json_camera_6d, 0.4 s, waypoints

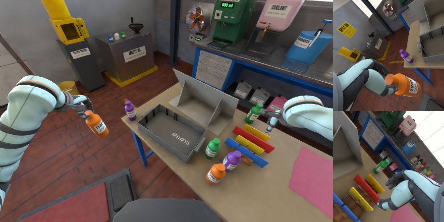R 435 66 537, 0 69 72, 65 -55 53, 40, tips 13 13 104, 18 66 105, 3 65 105. L -308 13 499, 0 69 72, 9 72 -69, 22, tips 13 -22 104, 18 -58 105, 4 -56 105. Base. Head 0 45. Camera 1503, 0 -69 -72
{"right": {"position": [0.435, 0.066, 0.537], "rotation": [-0.763, -0.468, 0.446, 0.646, -0.548, 0.531], "gripper": 0.040, "thumb": [0.013, 0.013, 0.104], "index": [0.018, 0.066, 0.105], "middle": [0.003, 0.065, 0.105]}, "left": {"position": [-0.308, 0.013, 0.499], "rotation": [0.996, -0.064, 0.065, 0.091, 0.720, -0.688], "gripper": 0.022, "thumb": [0.013, -0.022, 0.104], "index": [0.018, -0.058, 0.105], "middle": [0.004, -0.056, 0.105]}, "base": [0.000, 0.000, 0.000], "head": [0.001, 0.785]}

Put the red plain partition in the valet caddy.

{"right": {"position": [0.436, 0.065, 0.541], "rotation": [-0.765, -0.466, 0.445, 0.644, -0.549, 0.532], "gripper": 0.040, "thumb": [0.013, 0.013, 0.104], "index": [0.017, 0.066, 0.105], "middle": [0.003, 0.066, 0.105]}, "left": {"position": [-0.306, 0.011, 0.502], "rotation": [0.996, -0.067, 0.066, 0.094, 0.719, -0.689], "gripper": 0.007, "thumb": [0.015, -0.039, 0.099], "index": [0.017, -0.046, 0.102], "middle": [0.004, -0.051, 0.103]}, "base": [0.032, -0.016, 0.098], "head": [0.001, 0.785]}
